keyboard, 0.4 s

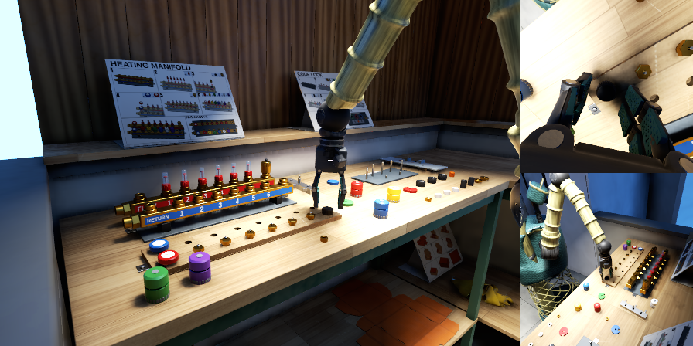R 192 280 805, 0 100 0, -98 0 22, 52. Base. Camera 1218, 0 25 97, 100 0 0

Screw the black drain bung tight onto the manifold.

> f7 w1
